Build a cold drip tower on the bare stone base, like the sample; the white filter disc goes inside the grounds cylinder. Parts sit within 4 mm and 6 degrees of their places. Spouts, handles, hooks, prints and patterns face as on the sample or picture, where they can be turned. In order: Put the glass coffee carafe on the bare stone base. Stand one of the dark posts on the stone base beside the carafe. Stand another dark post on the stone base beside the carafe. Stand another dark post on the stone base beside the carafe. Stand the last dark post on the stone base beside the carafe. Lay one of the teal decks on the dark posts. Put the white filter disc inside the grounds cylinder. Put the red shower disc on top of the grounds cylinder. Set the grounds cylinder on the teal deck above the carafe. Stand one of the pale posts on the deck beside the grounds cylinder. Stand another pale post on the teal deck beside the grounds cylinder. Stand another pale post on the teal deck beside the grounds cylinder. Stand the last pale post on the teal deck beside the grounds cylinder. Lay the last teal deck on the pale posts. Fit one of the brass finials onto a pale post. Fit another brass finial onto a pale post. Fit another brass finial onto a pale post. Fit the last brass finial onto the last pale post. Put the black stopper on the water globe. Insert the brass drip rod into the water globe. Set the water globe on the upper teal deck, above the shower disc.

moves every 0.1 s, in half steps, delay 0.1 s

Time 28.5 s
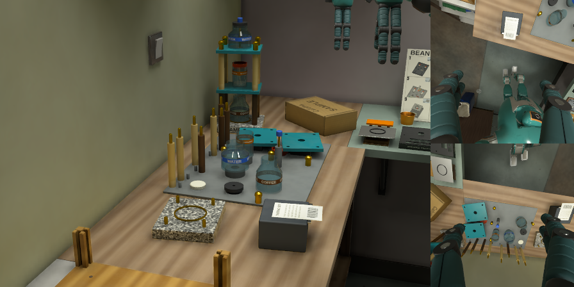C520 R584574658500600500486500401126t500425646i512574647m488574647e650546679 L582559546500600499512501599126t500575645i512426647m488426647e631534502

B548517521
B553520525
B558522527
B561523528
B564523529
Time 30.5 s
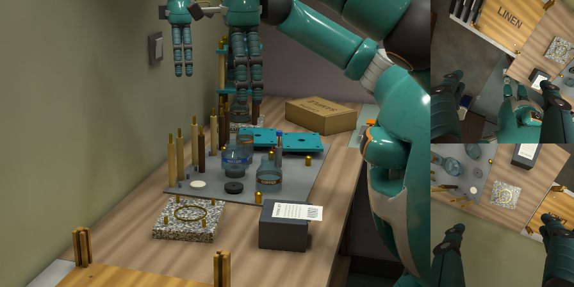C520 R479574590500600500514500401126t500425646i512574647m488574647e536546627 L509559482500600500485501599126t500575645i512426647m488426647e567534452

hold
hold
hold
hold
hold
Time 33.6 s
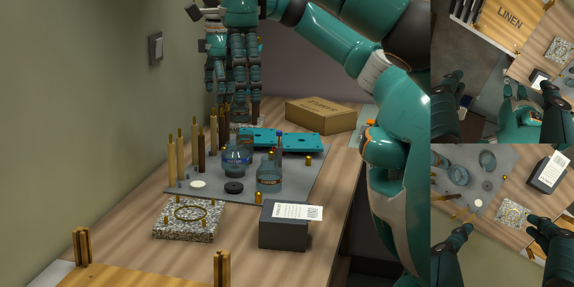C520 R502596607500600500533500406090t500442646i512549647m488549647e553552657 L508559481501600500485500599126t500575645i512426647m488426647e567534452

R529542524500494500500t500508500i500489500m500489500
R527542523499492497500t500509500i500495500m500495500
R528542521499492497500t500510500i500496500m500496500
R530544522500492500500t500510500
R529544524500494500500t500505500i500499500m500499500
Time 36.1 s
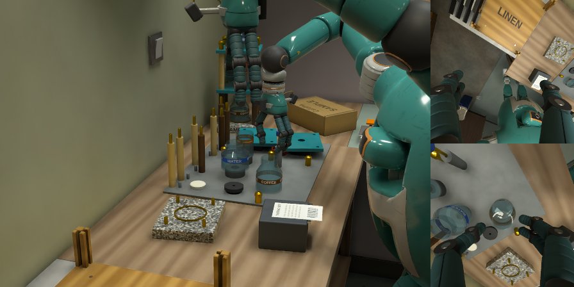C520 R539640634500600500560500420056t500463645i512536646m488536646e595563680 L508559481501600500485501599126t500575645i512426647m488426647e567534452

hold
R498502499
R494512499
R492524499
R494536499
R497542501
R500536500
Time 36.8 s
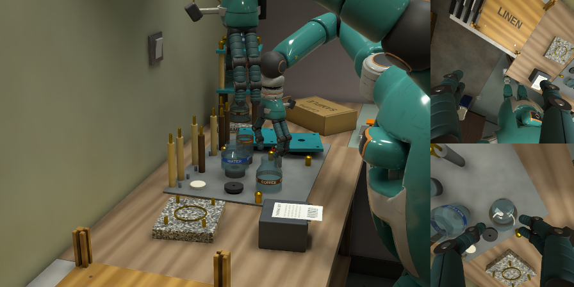C520 R538643634500600500560500420056t500463645i512536646m488536646e592563680 L508559481501600500485501599126t500575645i512426647m488426647e567534452

R500524500
R500512500
hold
hold
Rt500501500i500499500m500499500
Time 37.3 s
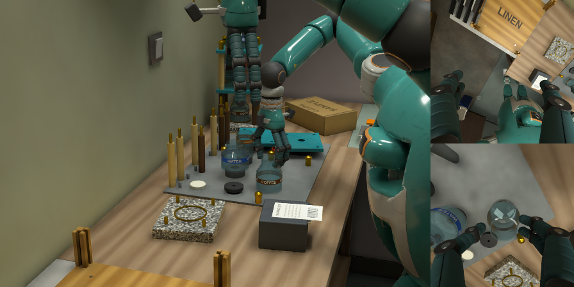C520 R537650634500600500560500420056t500463645i512536646m488536646e590563680 L508559481501600500485501599126t500575645i512426647m488426647e567534452

Rt500505500i500495500m500495500
hold
Rt500505500i500495500m500495500
Rt500505500i500495500m500495500
Rt500505500i500495500m500495500
Rt500505500i500495500m500495500
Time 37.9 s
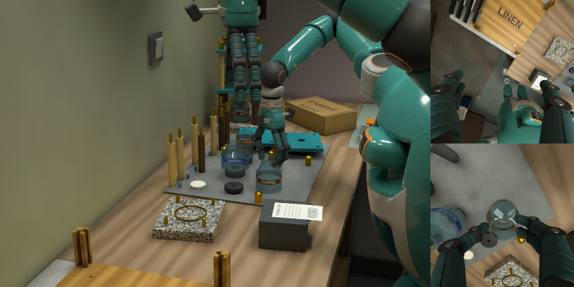C520 R537650634500600500560500420043t500469645i512530647m488530647e590563680 L508559481501600500485501599126t500575645i512426647m488426647e567534452

Rt500499500i500495500m500501500
Rt500504499i500497499m500497499
Rt500512497i500492498m500491498
Rt500520494i500488497m500485497
Rt500520493i500486496m500485496
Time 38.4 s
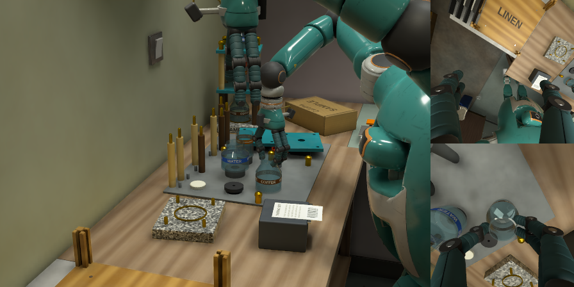C520 R537650634500600500560500420039t500471645i512527646m488528646e590563680 L508559481501600500485501599126t500575645i512426647m488426647e567534452

Rt500520494i500485496m500484496
hold
hold
hold
R498480499
R497458497500498500500
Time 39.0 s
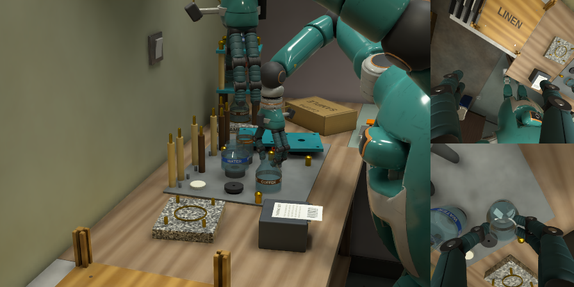C520 R537650634500600500560500420038t500472645i512527646m488528646e590563680 L508559481501600500485501599126t500575645i512426647m488426647e567534452

R489440486500492500500
R477432473500486500500
R456436455501480498500
R441450440501476498500
R432466431500472500500
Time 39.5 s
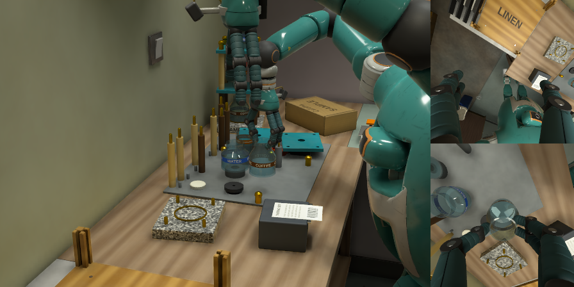C520 R530634627500600500569500428038t500472645i512527646m488528646e586563679 L508559481501600499485501599126t500575645i512426647m488426647e567534452

R432478427500470500500e403492458
R430488426500470500500
R428494425499470502500
R428502425499470502500
R430508426500470500500
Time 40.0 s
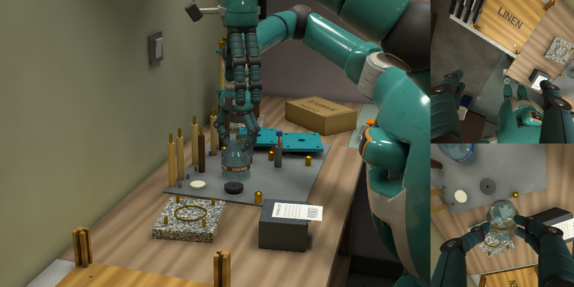C520 R513630609501600500585500447038t500472645i512527646m488528646e559562667 L508559481501600499485501599126t500575645i512426647m488426647e567534452

R430514426500470500500
R432518427499472502500
R434524430499472502500e441512431
R440528437499474502500
R456528455499482502500
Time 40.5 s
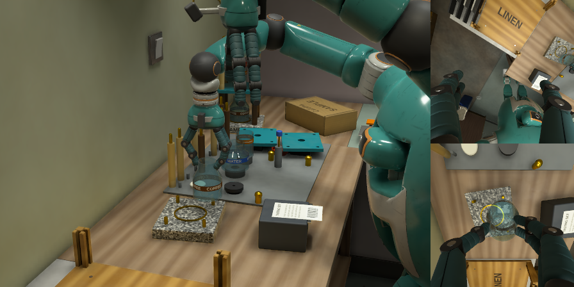C520 R492635588501600500597499474038t500472645i512527646m488528646e539565648 L508559481500600499485501599126t500575645i512426647m488426647e567534452

R476528474499490502500
R491516492
hold
R500500500500500500500
R500500500
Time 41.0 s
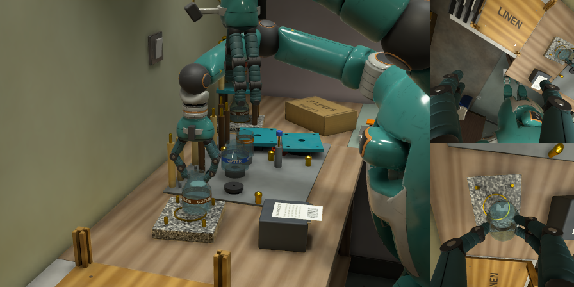C520 R488640583500600500598500481038t500472645i512527646m488528646e533568641 L508559481501600500485501599126t500575645i512426647m488426647e567534452

hold
R498498504
R487502510
R478508516498502499500
R478516515498504499500
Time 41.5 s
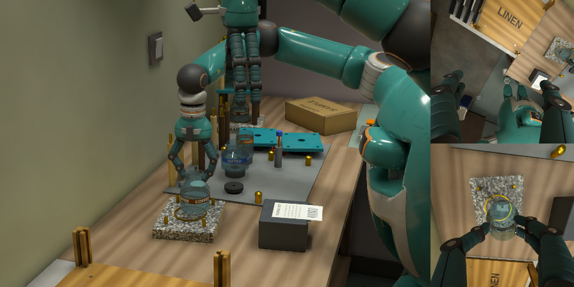C520 R486641584500600500598500481038t500472645i512527646m488528646e533569641 L508559481501600500485501599126t500575645i512426647m488426647e567534452

R487520510
R494520504
R498518499499500502500
R500512500
hold
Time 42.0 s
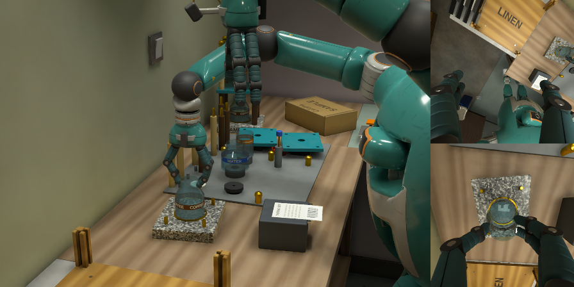C520 R483645586500600499598500479038t500472645i512527646m488528646e533572641 L508559481501600500485501599126t500575645i512426647m488426647e567534452

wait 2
R500500500
Rt500515496i500488497m500488497
Rt500505499i500496499m500496499
Rt500499500i500501500m500501500
Rt500498500i500502500m500502500
R500502500t500497500i500503500m500503500
Rt500496500i500504500m500504500
Rt500495500i500506500m500505500
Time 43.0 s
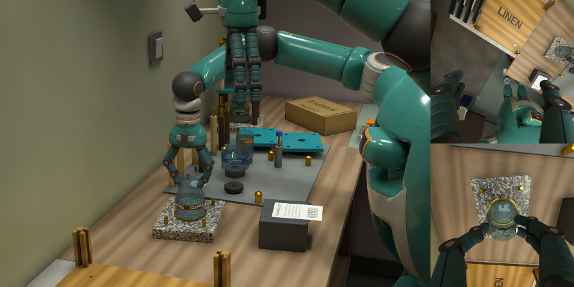C520 R483645586500600499598500479043t500470645i512529646m488530647e533572641 L508559481501600500485501599126t500575645i512426647m488426647e567534452

Ri500504500m500503500
hold
Ri500501500
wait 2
R500480500t500508500i500492500m500492500
R501460503t500512500i500488500m500488500
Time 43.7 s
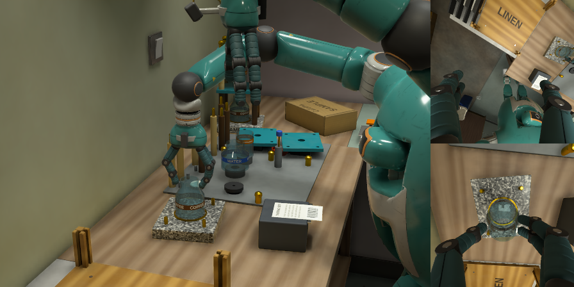C520 R483646586500600499598500479052t500465645i512534646m488534646e533572641 L508559481501600500485501599126t500575645i512426647m488426647e567534452

R501452518t500508500i500492500m500492500
R503460538t500505499i500496499m500496499
R505468570500498500500t500503500i500497500m500497500
R507474595t500505499i500496499m500496499
R508480608501498498500t500512497i500491498m500491498
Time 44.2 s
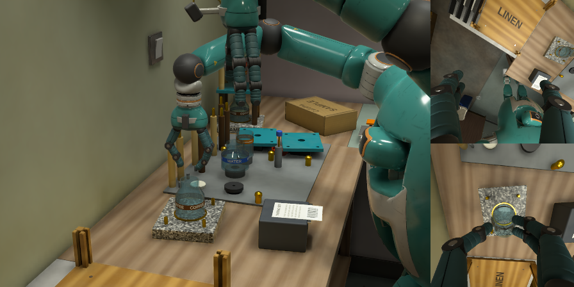C520 R484635594500600499598500480031t500475645i512524646m488524646e537567647 L508559481501600500485500599126t500575645i512426647m488426647e567534452

R507484610501496498500t500502500i500499500m500499500e550488555
R506488612t500506498i500495499m500495499
R506490612502498501500t500494502i500503502m500503502
R508492612502498501500
R506492612m500503501
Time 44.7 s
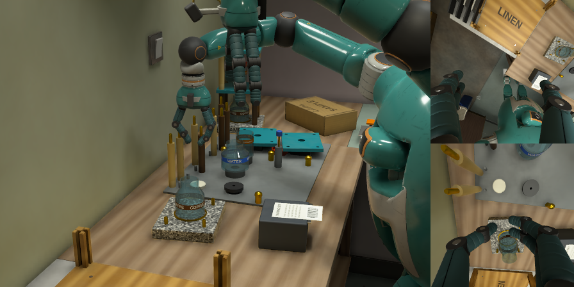C520 R486631621500600499598499482018t500483644i512518645m488519645e551566662 L508559481501600500485500599126t500575645i512426647m488426647e567534451

R506496612500498500500
R507496610502496501500i500501500
R508498608
R506498603503498499500
R504498580501498498500
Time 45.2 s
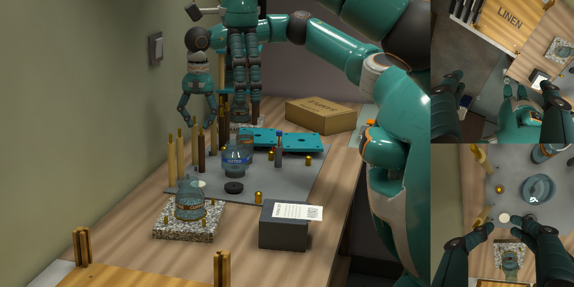C520 R488630654500600500599500485027t500477645i512522647m488522646e562566670 L508559481501600500485500599126t500575645i512426647m488426647e567534451

R503498554
R501500527
hold
hold
hold
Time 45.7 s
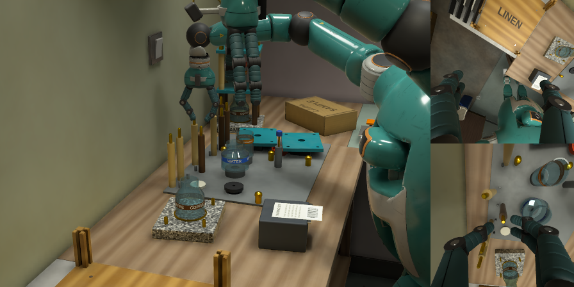C520 R489629667500600500599499486027t500477645i512522647m488522646e564567671 L508559481501600500485501599126t500575645i512426647m488426647e567534451

R498518499
R496538498
R499554497e496506500
R499558497e496506498
R498550499
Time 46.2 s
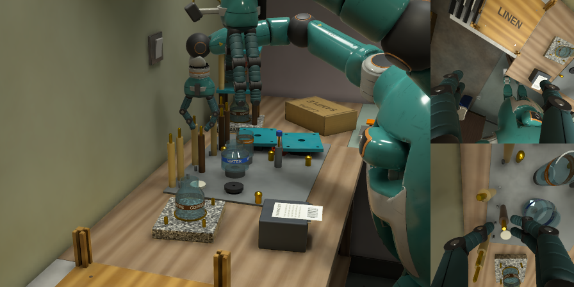C520 R489638667500600500599500486027t500477645i512522647m488522646e563568671 L508559481501600500485501599126t500575645i512426647m488426647e567534452

R500540500
R500520500
R502508501
hold
hold
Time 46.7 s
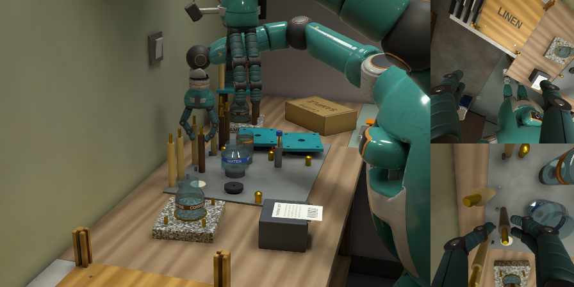C520 R489645667500600500599500486027t500477645i512522647m488522646e562570671 L508559481501600500485501599126t500575645i512426647m488426647e567534452

Rt500504500i500495500m500496500
R501498498t500505500i500494500m500495500
Rt500505500
Rt500505500i500494500m500495500
R500500500499500502500t500505500i500494500m500495500
Rt500505500i500494500m500495500
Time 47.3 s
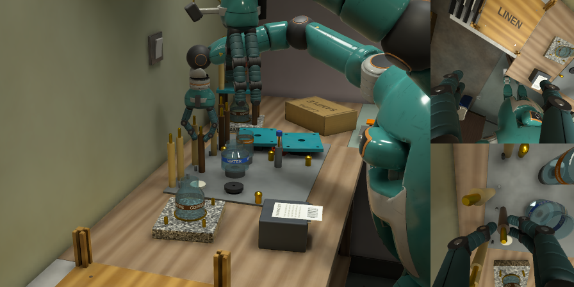C520 R489645667500600500599500486018t500482645i512517647m488517647e562570671 L508559481501600500485501599126t500575645i512426647m488426647e567534452

Rt500499500i500494500m500500499
Rt500508497i500494498m500494498
Rt500516492i500489494m500488495
Rt500518492
R498496499t500515493i500490495
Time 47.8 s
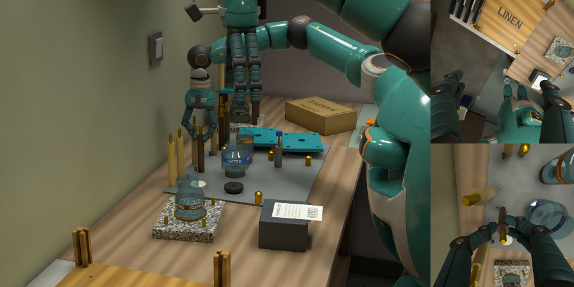C520 R489645667500600500599500486012t500484646i512511647m488515646e562570671 L508559481501600500485501599126t500575645i512426647m488426647e567534452

R498478499i500489496m500488496
R499454493
R494436473
R488432451
R480440426t500516493i500487495m500486495
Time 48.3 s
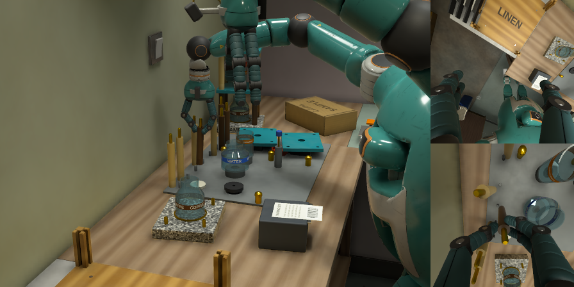C520 R488636664499600500599501486010t500486645i512512647m488515647e563568671 L508559481501600500485501599126t500575645i512426647m488426647e567534452

R474452408t500518492i500486494m500484494
R473464397t500520491i500484493m500483493
R474476395e452488460
R473484392
R471488391
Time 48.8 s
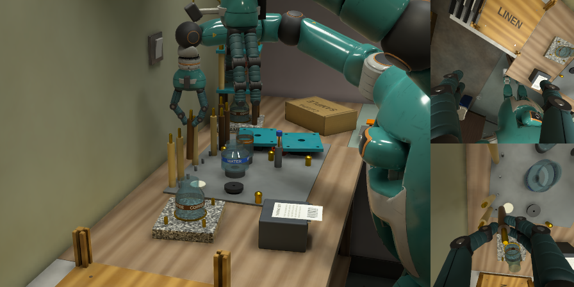C520 R482625640500600500599500486009t500486645i512511647m488514647e553565663 L508559481501600499485501599126t500575645i512426647m488426647e567534452

R471496391
R471498391
R471502391
R472506394
R472510394
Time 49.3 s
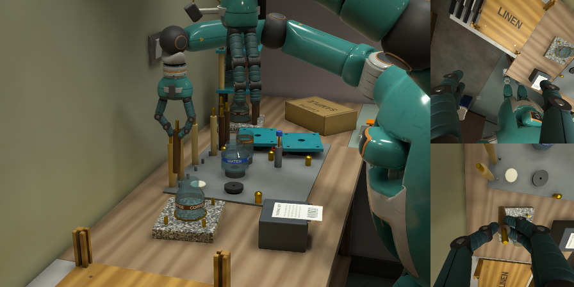C520 R474623611500600500599500486009t500486645i512511647m488514647e539565648 L508559481501600499485501599126t500575645i512426647m488426647e567534452

R470512393e455506417
R471518396e459506413
R474524404
R483526429
R490526458
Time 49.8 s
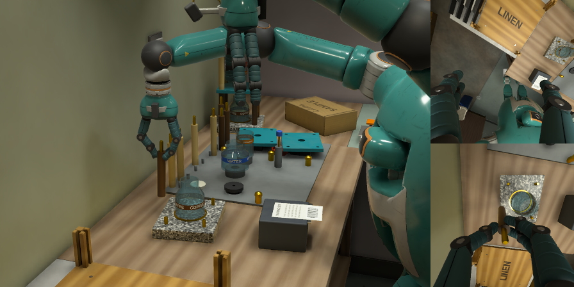C520 R466628583500600500599500486009t500486645i512511647m488514647e527567626 L508559481501600499485501599126t500575645i512426647m488426647e567534452

R495516482
hold
hold
hold
R509502493
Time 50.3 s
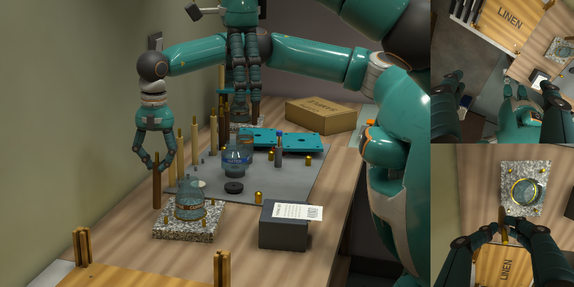C520 R464631577500600500599500486009t500486645i512511647m488514647e525570621 L508559481501600500485501599126t500575645i512426647m488426647e567534452

R519504486
R525506483
R525508483
R516512487
R507514494
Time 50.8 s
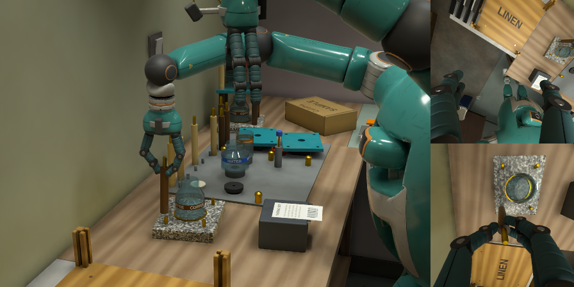C520 R469633573499600500599501486009t500486645i512511647m488514647e526569623 L508559481501600500485501599126t500575645i512426647m488426647e567534452

R503514499
R500514500
R499514502
R500514500
R500512500
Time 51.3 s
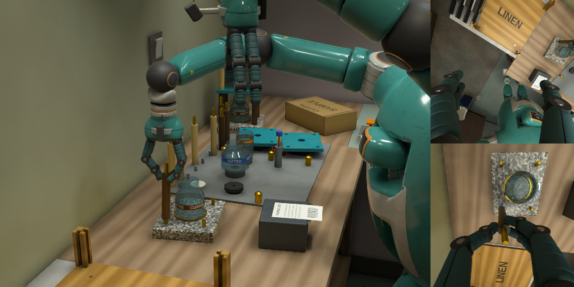C520 R470637573499600499599500486009t500486645i512511647m488514647e526571623 L508559481501600500485501599126t500575645i512426647m488426647e567534452

hold
hold
hold
R497510503499500497500
R496516505498500495500
R496520505497500492500
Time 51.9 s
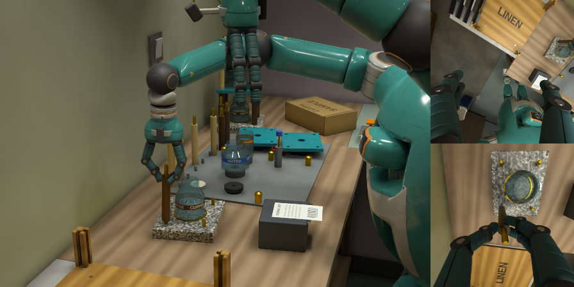C520 R470638573500600499599500486009t500486645i512511646m488514647e525572623 L508559481501600500485501599126t500575645i512426647m488426647e567534452

R494520504
R497514503499500497500
hold
hold
R500508500
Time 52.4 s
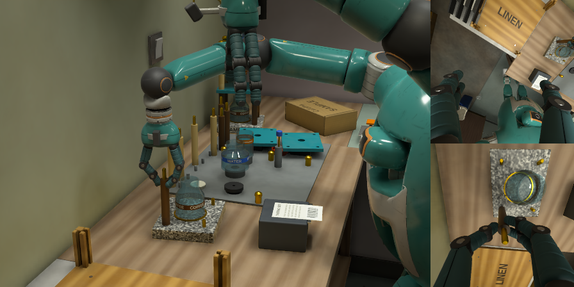C520 R469640573503600497599496486009t500486645i512511646m488514646e525574622 L508559481501600500485501599126t500575645i512426647m488426647e567534452

hold
R502504501
R502502501t500515494i500488495m500486495
Rt500505498i500496498m500495498
Rt500499500i500501500m500501500
Rt500498500i500502500m500502500
Rt500497500i500503500m500503500
Rt500496500i500504500m500504500
Rt500494500i500508500m500505500
Rt500497500i500506500m500503500
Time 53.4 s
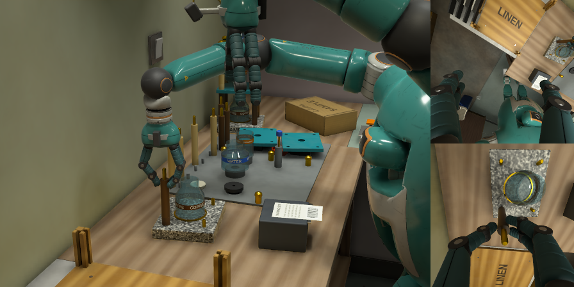C520 R469641574504600497599496486017t500482645i512514647m488518647e525574622 L508559481501600500485501599126t500575645i512426647m488426647e567534452

Rt500498500
hold
hold
hold
R500478500
R500458500t500499500i500502500m500501500
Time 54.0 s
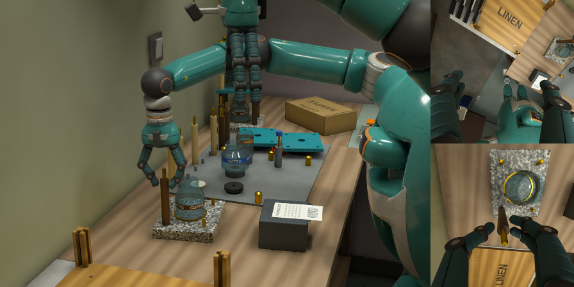C520 R469640574504600497599496486025t500478645i512520647m488521647e525574622 L508559481501600500485501599126t500575645i512426647m488426647e567534452

R500442500
R502440501t500499500i500501500
R504450515
R508466532
R515480561503500499500
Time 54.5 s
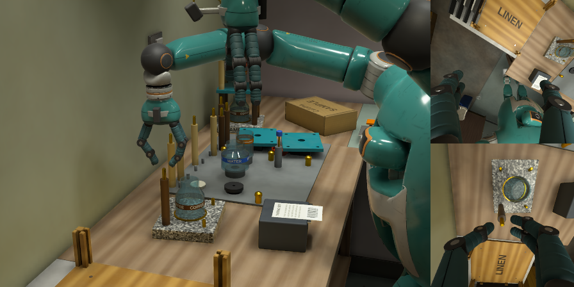C520 R469626576504600497599496486027t500477645i512522647m488521647e526568622 L508559481501600500485500599126t500575645i512426647m488426647e567534452

R521484583
R525488598504500500500
R525492603
R525494603504500500500
R525496603504500500500e545490567
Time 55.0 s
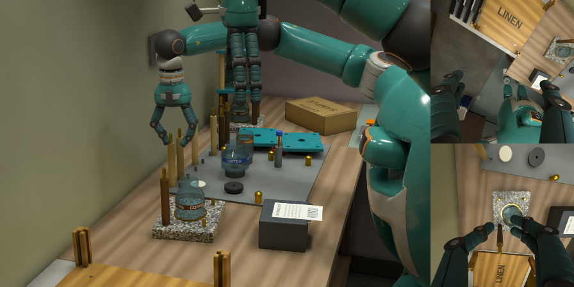C520 R476622599503600500599497486027t500477645i512522647m488521647e534565640 L508559481501600500485500599126t500575645i512426647m488426647e567534452

R527498603504500500500e546492564
R526498605504500500500e548496560
R524498604504498500500e549496554
R525500603504498500500
R525502603504500500500
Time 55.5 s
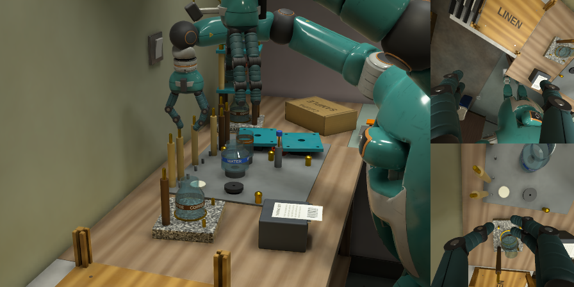C520 R483622627503600504599498486027t500477645i512522647m488521647e547563657 L508559481501600500485500599126t500575645i512426647m488426647e567534451

R524502604504502500500
R526502605504500500500
R527502603504500500500
R525502603504500500500
R525504603504500500500
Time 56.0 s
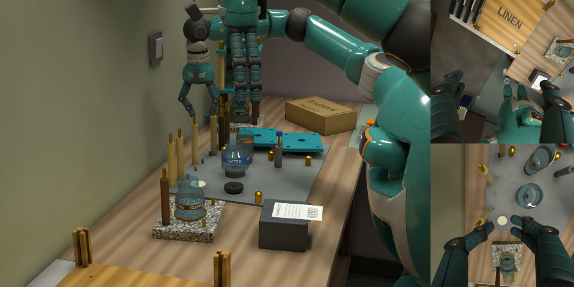C520 R490622655503600508599498486027t500477645i512522647m488521647e560564668 L508559481501600500485500599126t500575645i512426647m488426647e567534451

R525506603504500502500
R525506603506500502500
R524508604506500501500
R524508604504500500500
R525510603504500500500
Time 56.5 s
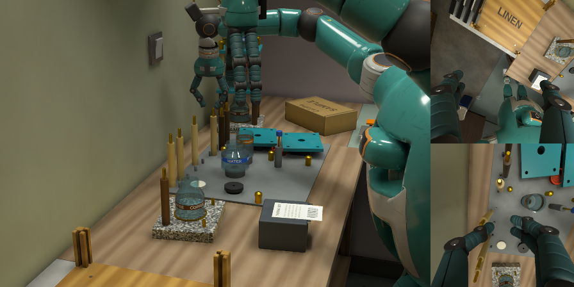C520 R497624684502599512599499486027t500477645i512522647m488521647e570565674 L508559481501600500485500599126t500575645i512426647m488426647e567534452

R525512603
R523516597504500502500
R522518590506500502500
R516518568
R510518543
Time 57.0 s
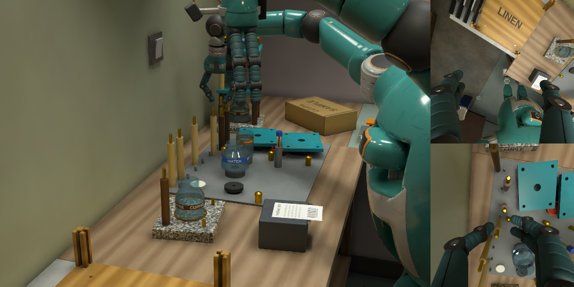C520 R504627710502599515599500486027t500477645i512522647m488521647e574566676 L508559481501600500485500599126t500575645i512426647m488426647e567534451

R505514519
hold
R500500500
hold
R500502500
R499518497
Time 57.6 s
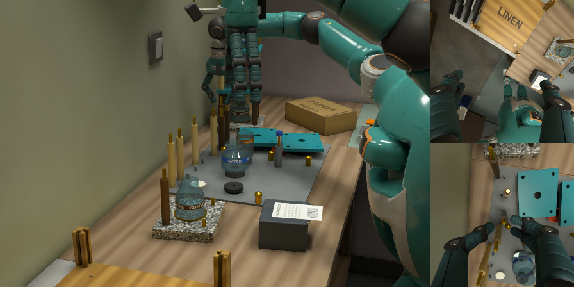C520 R505630713502599515599501486027t500477645i512522647m488521647e573567676 L508559481501600500485501599126t500575645i512426647m488426647e567534452

R499536497501500498500
R499550497e493504497
R501556498
R500550500
R502540501
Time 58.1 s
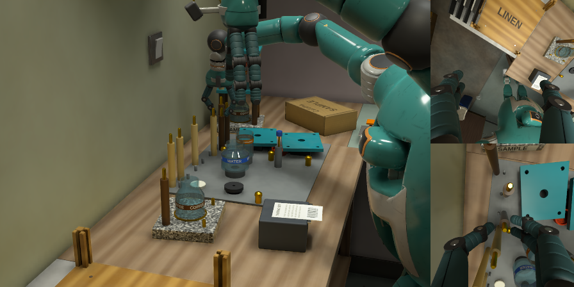C520 R505641713502599516599500486027t500477645i512522647m488521647e572568676 L508559481500600500485501599126t500575645i512426647m488426647e567534452

R500520500
hold
hold
hold
Rt500505500i500495500m500495500
hold
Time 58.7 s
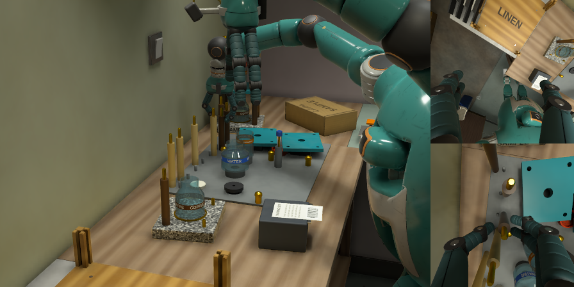C520 R505645713502599516599500486027t500477645i512522647m488521647e571570676 L508559481501600500485501599126t500575645i512426647m488426647e567534452

Ri500495500m500495500
Rt500505500i500495500m500494500
Ri500495500m500494500
Rt500505500i500495500m500494500
Rt500499500i500494500m500500499
